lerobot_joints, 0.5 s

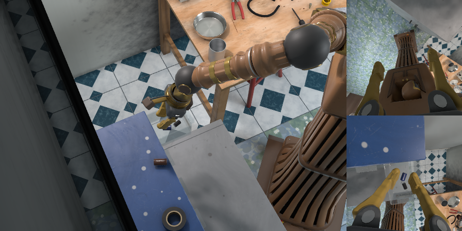R joints 134 7 -56 107 60 -31 -28, 367 -600 313, 14 -31 -94, -91 -42 0, 22. L joints 129 5 88 88 128 93 -97, 361 -51 508, 0 1 -100, 0 -100 -1, 100. Torso joints 618. Camera 900 -374 1430, -44 -16 -88, -34 94 0
{"right_j1.pos": 133.7, "right_j2.pos": 6.8, "right_j3.pos": -55.9, "right_j4.pos": 106.7, "right_j5.pos": 60.1, "right_j6.pos": -31.1, "right_j7.pos": -27.5, "right_grip.pos": 22, "left_j1.pos": 129.0, "left_j2.pos": 5.1, "left_j3.pos": 87.6, "left_j4.pos": 87.6, "left_j5.pos": 127.7, "left_j6.pos": 93.2, "left_j7.pos": -97.3, "left_grip.pos": 100, "t1.pos": 618.3}

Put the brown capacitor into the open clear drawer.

{"right_j1.pos": 126.3, "right_j2.pos": 0.3, "right_j3.pos": -59.5, "right_j4.pos": 89.3, "right_j5.pos": 52.4, "right_j6.pos": -50.2, "right_j7.pos": -6.9, "right_grip.pos": 36, "left_j1.pos": 129.0, "left_j2.pos": 5.1, "left_j3.pos": 87.7, "left_j4.pos": 87.7, "left_j5.pos": 127.7, "left_j6.pos": 93.1, "left_j7.pos": -97.3, "left_grip.pos": 100, "t1.pos": 618.2}
